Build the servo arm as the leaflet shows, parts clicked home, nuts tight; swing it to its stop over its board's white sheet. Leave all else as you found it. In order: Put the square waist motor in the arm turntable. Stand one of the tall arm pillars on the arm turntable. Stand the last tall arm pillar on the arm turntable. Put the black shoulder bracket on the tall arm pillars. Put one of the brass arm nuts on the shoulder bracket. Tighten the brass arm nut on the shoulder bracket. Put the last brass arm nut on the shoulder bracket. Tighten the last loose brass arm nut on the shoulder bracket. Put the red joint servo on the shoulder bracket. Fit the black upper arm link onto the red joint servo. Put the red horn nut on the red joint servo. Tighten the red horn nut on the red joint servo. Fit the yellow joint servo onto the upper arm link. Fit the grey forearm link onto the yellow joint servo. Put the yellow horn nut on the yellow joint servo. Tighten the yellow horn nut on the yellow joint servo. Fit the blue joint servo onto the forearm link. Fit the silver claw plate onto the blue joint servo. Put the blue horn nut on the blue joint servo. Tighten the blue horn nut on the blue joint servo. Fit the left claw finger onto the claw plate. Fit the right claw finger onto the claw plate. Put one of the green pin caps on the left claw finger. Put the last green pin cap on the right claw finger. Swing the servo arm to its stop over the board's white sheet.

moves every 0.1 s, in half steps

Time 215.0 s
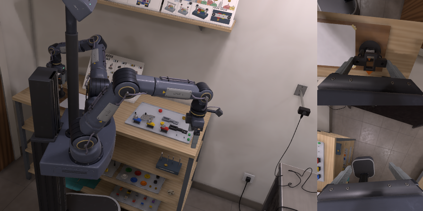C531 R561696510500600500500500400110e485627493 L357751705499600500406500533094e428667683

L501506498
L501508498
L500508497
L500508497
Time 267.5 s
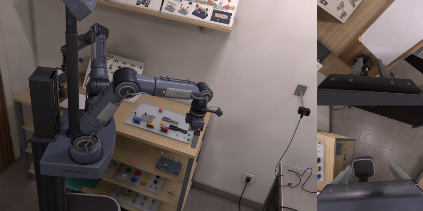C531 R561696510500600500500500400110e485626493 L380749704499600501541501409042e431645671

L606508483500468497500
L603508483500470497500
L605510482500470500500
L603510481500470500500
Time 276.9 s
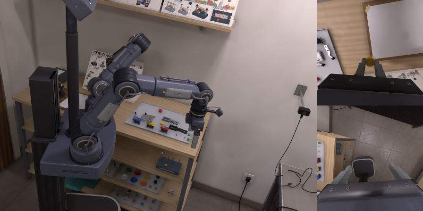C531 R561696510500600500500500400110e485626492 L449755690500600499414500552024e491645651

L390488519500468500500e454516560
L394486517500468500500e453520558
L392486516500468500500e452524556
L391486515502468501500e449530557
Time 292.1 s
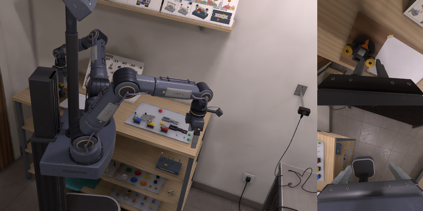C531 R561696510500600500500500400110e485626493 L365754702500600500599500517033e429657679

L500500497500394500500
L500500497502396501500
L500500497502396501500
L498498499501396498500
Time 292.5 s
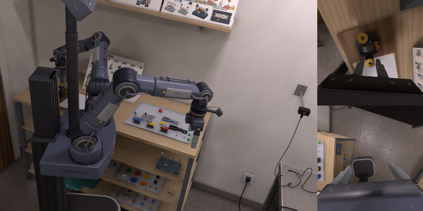C531 R561696510500600500500500400110e485626493 L365755702499600500566501576033e432661681

L498498499501396498500e512524514
L498500499500398500500
L500500497500396500500
L498498496500394500500
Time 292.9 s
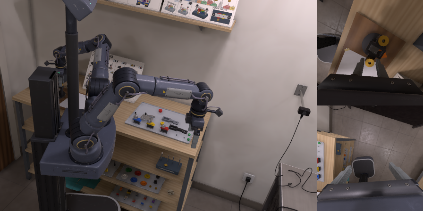C531 R561696510500600500500500400110e485626493 L365755702500600500483500599033e435665684

L500498497500394500500
L500498500500396500500e510522510
L498500499500398500500
L498500499500396500500
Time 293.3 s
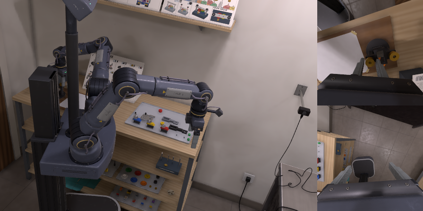C531 R561696510500600500500500400110e485626493 L365755702500600499418501557033e437670686

L500498497502398501500
L500498497502398501500e510520507
L498498496500396500500
L498500499500398500500
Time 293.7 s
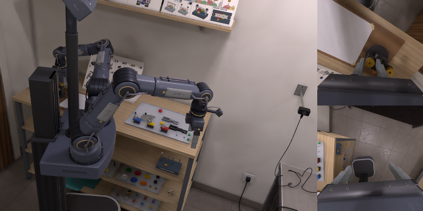C531 R561696510500600500500500400110e485626493 L365755702500600499401500483033e438674687

L498498499500396500500
L500498497500404500500e505518506
L498500499500440500500
hold
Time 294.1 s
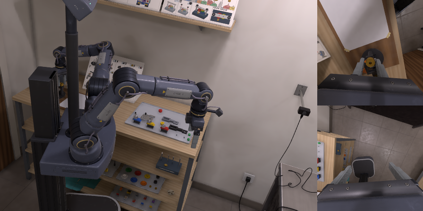C531 R561695510500600500500500400110e485626493 L365754702500600500430500428033e439677688

hold
L500498497502500501481
hold
hold
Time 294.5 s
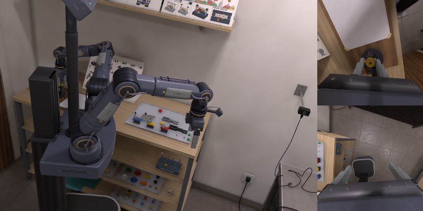C531 R561696510500600500500500400110e485626493 L365755702500600500433500426033e440677688

hold
hold
L498498499
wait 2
L498498499501544498500
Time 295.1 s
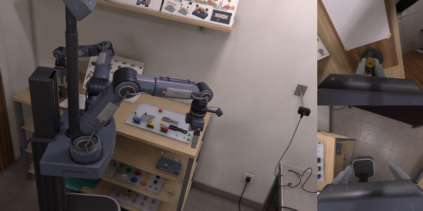C531 R561696510500600500500500400110e485626493 L365755702500600500433500426024e440677688

L498498499501588498500
L498498499500604500500e494486495
L498498499500606500500
L498498499500604500500
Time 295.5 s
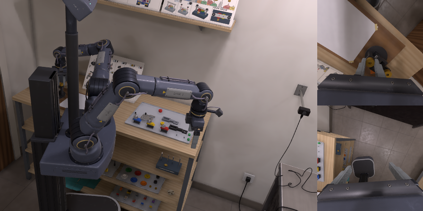C531 R561696510500600500500500400110e485626493 L365755702500600500401500488024e438673687

L498498499500604500500
L498498499498604499500e494488495
L498498499500606500500
L498498499500604500500
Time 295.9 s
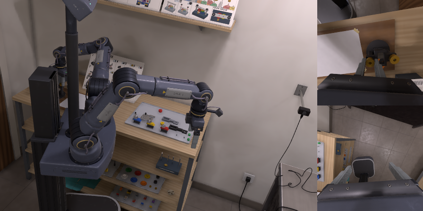C531 R561696510500600500500500400110e485626493 L365755702500600500422500562024e437669686

L498498499500602500500
L498498499500604500500e492484494
L498498499500604500500
L498498499500604500500
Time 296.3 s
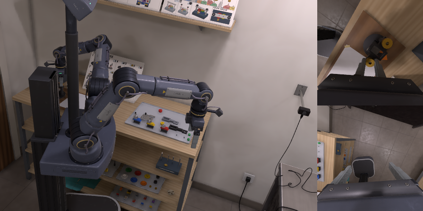C531 R561695510500600500500500400110e485626493 L365755702500600500478500598024e435665684

L498498499500604500500
L498498499500602500500
L498498499500606500500e490486490
L498498499500604500500
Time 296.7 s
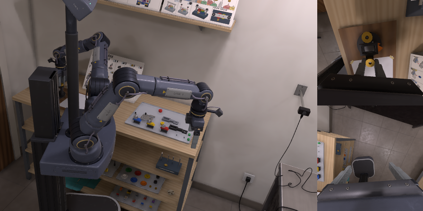C531 R561696510500600500500500400110e485626493 L365755702500600500561500579024e432661682

L498498499500604500500
L498500499500604500500
L498500499500602500500
L498500499500604500500
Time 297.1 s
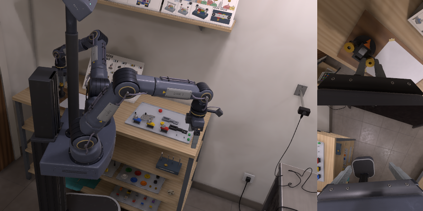C531 R561696510500600500500500400110e485626493 L365755702500600500599500513024e429657679

L498500499500604500500
L498500499500604500500
L498500499500606500500e489488491
L498500499500604500500
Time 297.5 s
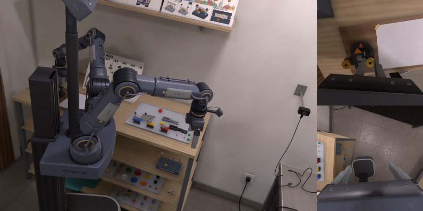C531 R561696510500600500500500400110e485626493 L365755702500600500579500438024e426654676

L498500499500604500500
L498500499500606500500
L498500499500594500515
L498500499500558500509
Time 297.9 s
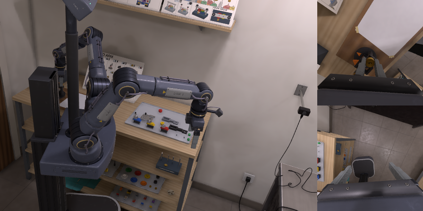C531 R561696510500600500500500400110e485626493 L365755702500600500522500403024e422651673

L498498499500522500500
hold
L498500499500492500500
L500498497500456500500
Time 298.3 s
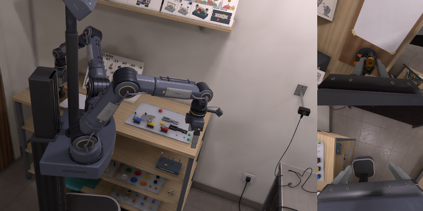C531 R561696510500600500500500400110e485626493 L365755702500600500505500400036e422651673

L500498497500418500500
L500498497500400500500
L501500498500396500500e521516516
L500498500500396500500
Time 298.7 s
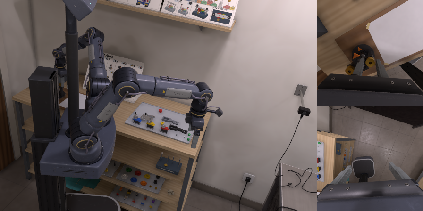C531 R561696510500600500500500400110e485626493 L365755702500600500569500428033e425653676

L498498499500396500500
L498498496500396500500
L500500497500396500500
L498500499500396500500
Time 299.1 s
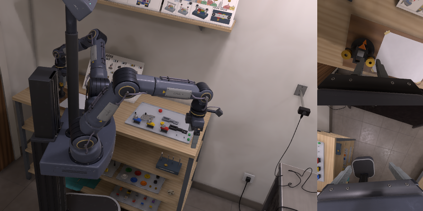C531 R561696510500600500500500400110e485626493 L365755702500600500599500488033e428656678

L498500499500396500500e519520515
L498498499502398501500
L500498497500394500500
L500500497500396500500
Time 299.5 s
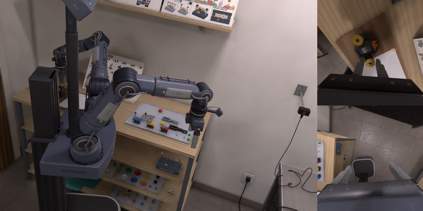C531 R561696510500600500500500400110e485626493 L365755702500600500572501569033e432660681

L498500499500396500500
L498498499501396498500e513522513
L500498497500398500500
L500498497500398500500
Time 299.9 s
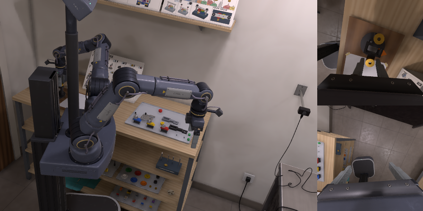C531 R561695510500600500500500400110e485626493 L365755702500600499503501600033e434665684

L500500497502394501500
L498498499502394501500
L498500499500394500500e510524510
L498498499500394500500
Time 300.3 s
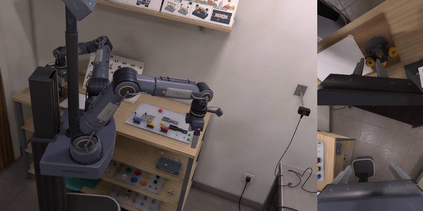C531 R561696510500600500500500400110e485626493 L365755702500600499430500572033e436669686

L498498499500398500500
L500498497501398498500
L500500497500396500500e507520508
L500500497500396500500
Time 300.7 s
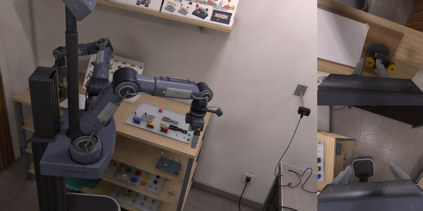C531 R561695510500600500500500400110e485626493 L365755702501600499400501503033e438673687

L498500499502394501500
L498498499502398501500e508520506
L500498497500404500500
L500500497500438500500
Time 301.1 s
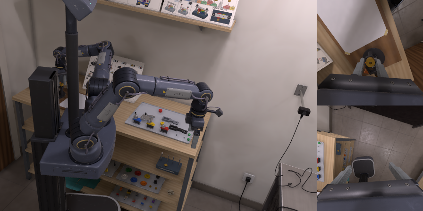C531 R561696510500600500500500400110e485626493 L365755702500600500426500433033e439677688

hold
L497498498
L498498499500500500481
hold
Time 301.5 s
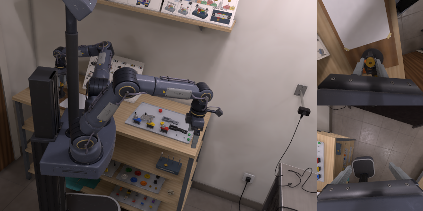C531 R561696510500600500500500400110e485626493 L365755702500600500433500426033e440677688

hold
hold
hold
hold
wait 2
